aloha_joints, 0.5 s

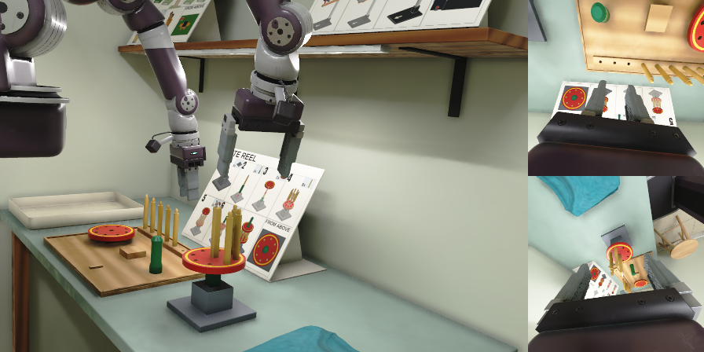R joints 29 9 46 92 29 43 -127, 389 -286 1103, 8 33 -94, -97 25 1, 94. L joints -5 47 31 75 1 19 -3, 525 150 961, 14 -1 -99, 11 99 0, 36. Torso joints 875. Base. Camera -96 -923 1225, 61 77 -17, 79 -61 7
[-0.080, 0.817, 0.538, 1.307, 0.012, 0.340, -0.045, 0.38, 0.506, 0.154, 0.796, 1.602, 0.508, 0.751, -2.223, 1.00, 0.875, 0.000, 0.000, 0.000]

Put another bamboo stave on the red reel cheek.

[0.093, 0.947, 0.523, 1.202, 0.027, 0.320, -0.114, 0.38, 0.507, 0.154, 0.796, 1.602, 0.507, 0.751, -2.223, 1.00, 0.875, 0.000, 0.000, 0.000]
